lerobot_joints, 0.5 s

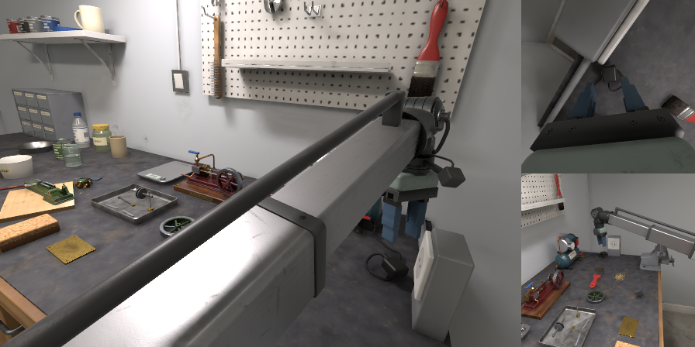R joints -30 103 225 244 -7 -107 -64, 869 438 108, 0 -13 -99, -100 -4 0, 47. Camera 471 105 377, 28 89 -35, 96 -29 5
{"j1.pos": -29.7, "j2.pos": 103.3, "j3.pos": 225.1, "j4.pos": 243.5, "j5.pos": -7.1, "j6.pos": -106.9, "j7.pos": -64.5, "grip.pos": 50}

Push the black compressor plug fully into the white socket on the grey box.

{"j1.pos": -28.7, "j2.pos": 102.4, "j3.pos": 219.2, "j4.pos": 237.6, "j5.pos": -3.6, "j6.pos": -104.2, "j7.pos": -61.6, "grip.pos": 50}
